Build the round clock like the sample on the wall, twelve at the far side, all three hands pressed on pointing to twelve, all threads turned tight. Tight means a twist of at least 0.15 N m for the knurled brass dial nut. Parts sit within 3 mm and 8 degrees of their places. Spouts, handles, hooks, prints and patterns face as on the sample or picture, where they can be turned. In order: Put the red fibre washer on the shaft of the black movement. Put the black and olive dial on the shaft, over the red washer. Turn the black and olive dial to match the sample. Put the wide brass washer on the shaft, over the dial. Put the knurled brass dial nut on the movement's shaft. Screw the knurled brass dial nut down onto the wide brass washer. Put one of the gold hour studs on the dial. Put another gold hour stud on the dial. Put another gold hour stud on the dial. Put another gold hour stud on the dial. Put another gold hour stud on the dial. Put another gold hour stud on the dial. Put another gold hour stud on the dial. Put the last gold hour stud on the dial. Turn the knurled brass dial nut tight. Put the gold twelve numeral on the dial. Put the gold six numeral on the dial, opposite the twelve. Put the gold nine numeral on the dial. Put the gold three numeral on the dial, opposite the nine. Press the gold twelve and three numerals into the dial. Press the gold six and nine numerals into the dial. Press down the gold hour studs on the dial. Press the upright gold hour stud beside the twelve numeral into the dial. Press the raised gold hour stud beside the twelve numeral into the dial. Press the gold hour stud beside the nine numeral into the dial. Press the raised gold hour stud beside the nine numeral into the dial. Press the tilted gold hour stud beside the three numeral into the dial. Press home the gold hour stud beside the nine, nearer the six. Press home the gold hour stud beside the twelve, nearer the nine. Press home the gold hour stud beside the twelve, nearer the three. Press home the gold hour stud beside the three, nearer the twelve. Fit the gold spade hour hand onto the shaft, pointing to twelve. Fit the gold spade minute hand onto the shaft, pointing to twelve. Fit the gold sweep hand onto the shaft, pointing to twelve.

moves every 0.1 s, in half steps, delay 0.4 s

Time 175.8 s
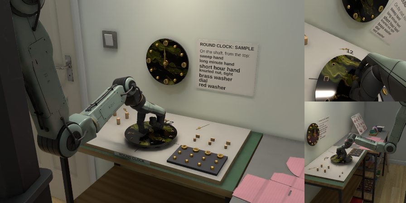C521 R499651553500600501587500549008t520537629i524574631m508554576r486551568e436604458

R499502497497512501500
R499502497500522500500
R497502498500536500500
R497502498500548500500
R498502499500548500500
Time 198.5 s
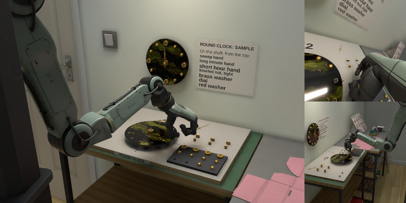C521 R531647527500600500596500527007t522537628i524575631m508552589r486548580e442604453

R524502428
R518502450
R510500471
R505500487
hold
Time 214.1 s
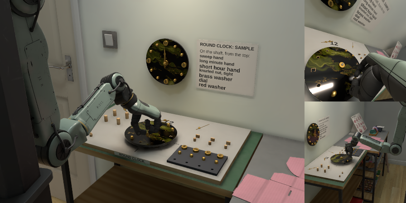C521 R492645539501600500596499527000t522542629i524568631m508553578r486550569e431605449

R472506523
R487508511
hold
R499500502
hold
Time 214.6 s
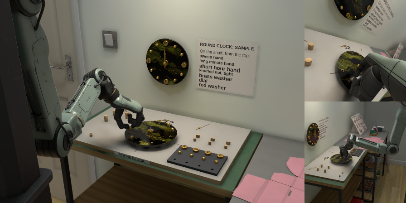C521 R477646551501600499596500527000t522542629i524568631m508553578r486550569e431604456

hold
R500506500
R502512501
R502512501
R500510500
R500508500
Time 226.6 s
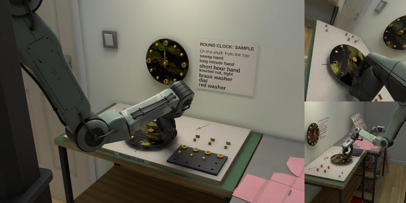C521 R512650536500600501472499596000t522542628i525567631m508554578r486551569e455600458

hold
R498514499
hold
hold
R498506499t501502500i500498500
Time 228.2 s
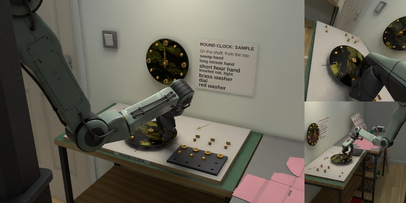C521 R512647536500600500472500596007t522537628i524574630m508553584r486549575e455600458

R501500498r500500501
R514500488
R530500473
R550500458
R564500447
R569502441
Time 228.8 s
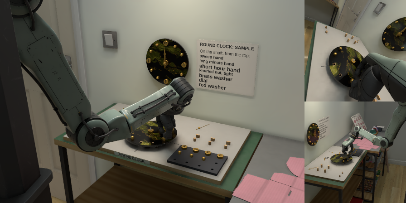C521 R512647535500600500472500596007t522538629i524575631m508553589r486548579e456600458

R569502438
R570500437
R569500438
R561500448
R550500458
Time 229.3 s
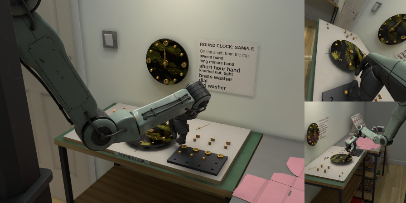C521 R530647520500600501472499596007t522538629i524575631m508553590r486548580e465597456

R536500470
R523500481
R510500492
hold
hold
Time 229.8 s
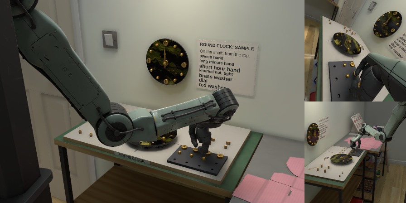C521 R544647507500600501472499596007t522538629i524575631m508553590r486548580e476592453

hold
R500510500
R500520500
R500524500
R500522500
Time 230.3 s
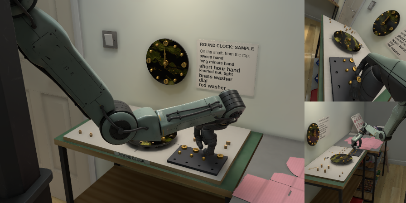C521 R546647506500600500472500596007t522538629i524575631m508553590r486548580e477592453

R500520500
R498516499
R500510500
R500506500
hold
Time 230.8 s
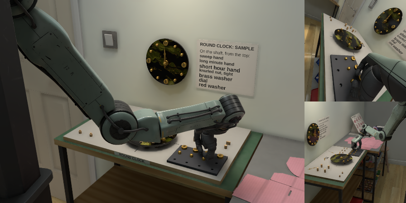C521 R546653506500600500472500596007t522538629i524575631m508553590r486548580e477591453

hold
hold
Rt500503500i500496500
Rt500505500i500495500
Ri500494500
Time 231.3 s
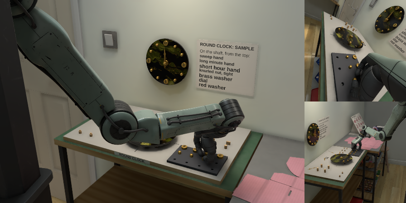C521 R546655506500600500472500596007t522538629i524575631m508553590r486548580e477591453

Ri500494500
Rt501498500i501494500
Ri501494500
Rt500501499i500499499
Rt500505498i500499498m500500497r500501497
Rm500499496r500500496
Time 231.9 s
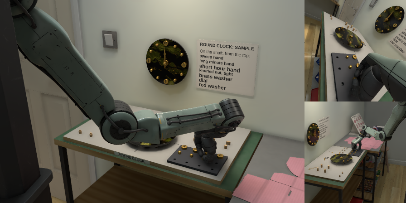C521 R546655506500600500472500596000t522541629i524567631m508553590r486548580e477591453

Rt501506498i501496498
R500498500m500500496r500500497
R500492500m500500496r500500497
R499476502t500504498m500500496r500500497
R496458502m500500496r500501497
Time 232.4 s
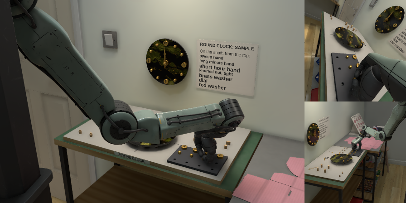C521 R546655506500600500472500596000t522541629i525567631m508552586r487548576e477591453

R477456512
R445472530m500501497r500501497
R423486545
R416496548
R416500548r500501499
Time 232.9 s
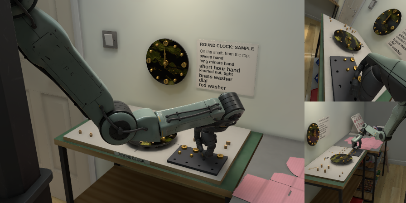C521 R543646508500600501473500596000t522541629i525567631m508552580r486550571e475593453

R416502548
R417500546
R417500546
R423500545
R433502539
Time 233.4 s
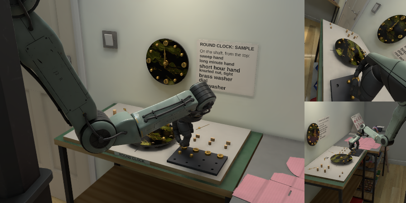C521 R520645521501600500472500596000t522541629i525567631m508553578r486551569e459600454

R449504528
R469506517
R486506508
hold
hold
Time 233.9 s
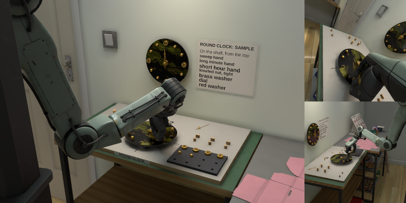C521 R502646531500600500472500596000t522541629i525567631m508553578r486551569e447603453

R500500500
hold
R500504500
R499508502
R499512502
R500512500
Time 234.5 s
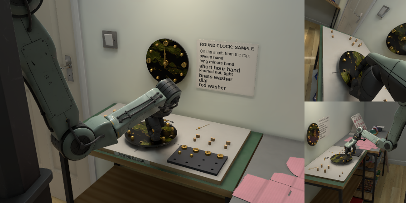C521 R501647532500600500472500596000t522541629i525567631m508553578r486551569e446603453

R500510500
R500506500
R500506500
R500508500
R500508500
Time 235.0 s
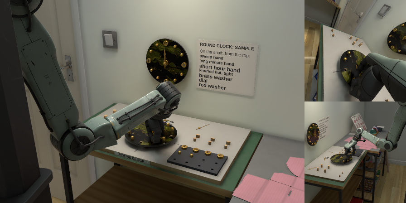C521 R501649532500600500472500596000t522541629i525567631m508553578r486551569e446603453

R500512500
R500514500
R500514500
R500516500
hold
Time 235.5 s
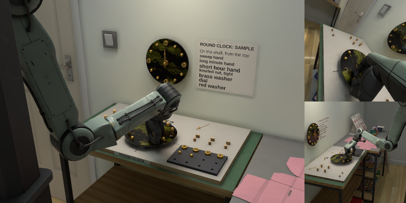C521 R501650532500600501472499596000t522541628i525567631m508553578r486551569e446603453

R498514499
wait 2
R498508499t501502500i500498500
R498502499t500500501i500499500
R498498499t500499500i500501500
R500496500
R500492500t500498500i500502500
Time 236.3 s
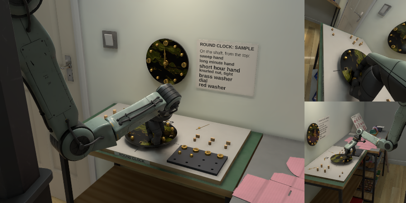C521 R501651532500600501472499596000t522541628i525567630m508553578r486551569e446603453

R500488500t500497500i499504500m500500502r500499502
R500484500t501496500i499507500m500499506r500498506
R500484500t501498500m500500507r500499507
R500490500m500500507r500499507
Rt500501501m500500505
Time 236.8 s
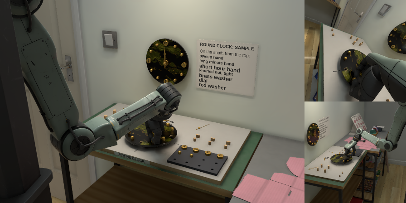C521 R501649532500600500472500596002t521539628i525568631m508553578r486551569e446603453

Rm500500504r500499503
Rr500500502
R503500499
R515500490
R532500481
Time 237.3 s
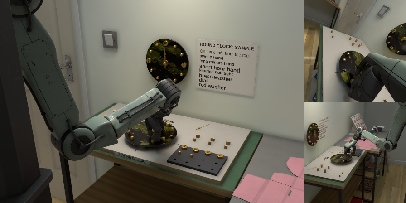C521 R501647532500600500472500596007t522537629i524575631m508552588r487548578e446603453

R549502471
R562502462
R570500460
R570502460
R571502458
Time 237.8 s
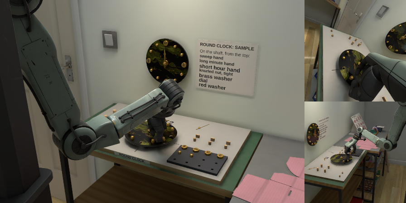C521 R507647528500600501472499596007t522538629i524575631m508553589r486549580e450602453

R570500460
R562500465
R552500470
R535500479
R521500487
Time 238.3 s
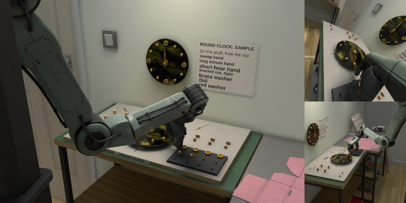C521 R525647518500600501472499596007t522538629i524575631m508553589r486549580e462598454

R510500494
hold
hold
hold
R500510500
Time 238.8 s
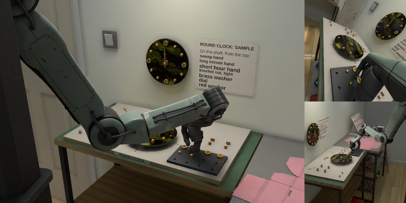C521 R536647512500600501472499596007t522538629i524575631m508553589r486549580e469596454

R498518499
R498524499
R500524500
R500520500
R500514500
R500510500
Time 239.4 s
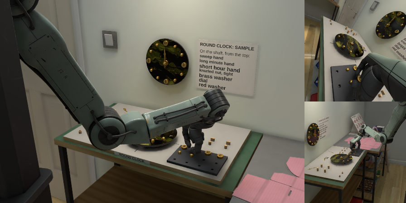C521 R536650512500600500472500596007t522538629i524575631m508553589r486549580e469596454

R500506500
hold
hold
hold
Rt500503500i500497500
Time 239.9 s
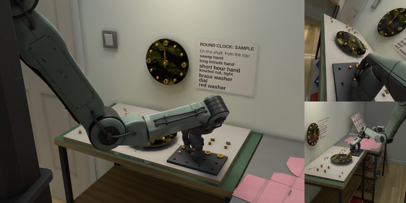C521 R536654512500600500472500596007t522538629i524575631m508553589r486549580e469596454

Rt500504500i500495500
Rt500504500
Rt500503500i501495500
Rt500503500i501495500
Rt500499500i501495500
Ri500499500
R499502502t500502498i500498498m500500499r500500499
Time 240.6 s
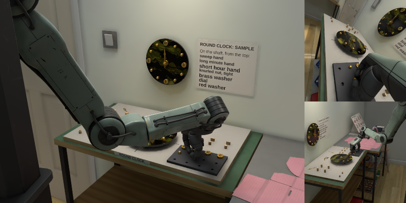C521 R536655511500600500472500596001t522541629i524570631m508553589r486549580e469596454

Rt500504498i500498498m500499496r500500496
Rt501505498i501496498
Rm500500496r500500496
Rm500500496r500500497
R500496500t500505498m500500496r500500497
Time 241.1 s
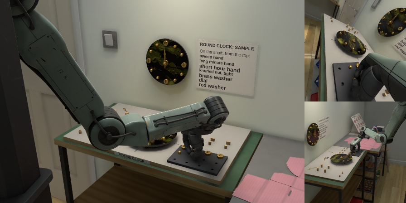C521 R536655512500600500472500596000t522541629i525567631m508553589r486549579e469596454

R498490499i500496498m500500496r500501497
R500476500
R500456500t500504499i500497499m500501498r500501498
R492442509t501503499m500501500r500501499
R477438528r500500501
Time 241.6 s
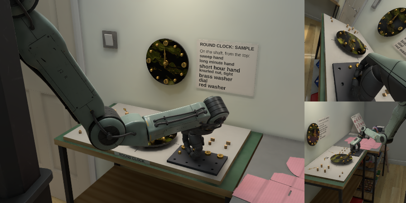C521 R536654512500600500472500596000t522541629i525567631m508552582r487549573e469596454

R460452548m500500502
R444478567
R437496576t500504498i501497498m500500501
R436500578t500503498
R436500578
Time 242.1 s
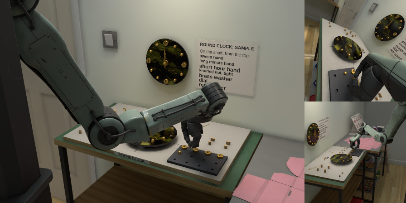C521 R533641516500600501472500596000t522542629i525567631m508553580r486550572e466596455

R436502578t500503499
R436500578
R435498580
R436500578t500504498
R437500579i500496498m500500499r500500499
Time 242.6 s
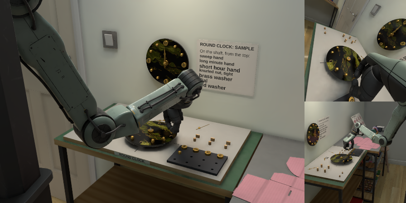C521 R514640539500600500472500596000t522542629i525567631m508553581r486550572e459598461

R437500579t501505498m500500498r500501498
R436498578m500500497
R442508568r500501498
R459524550
R476534530
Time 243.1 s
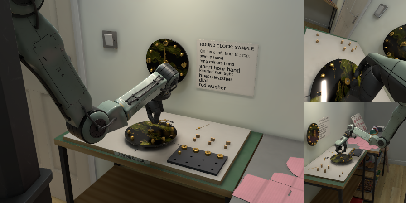C521 R496640560500600500472500596000t522542629i525567631m508553581r486550571e454598469

R491530511
R500520500
R501510498t500504498
Rt500503499i500497499m500500501r500500501
Rm500500502r500499502
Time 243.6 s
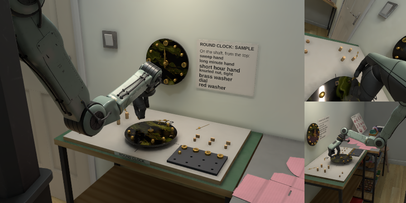C521 R486645572500600500472500596000t522542629i525567631m508553578r486551570e451597474

Rm500500503
R501502498i501497498r500499502
R501508498
R500512500
R499512502
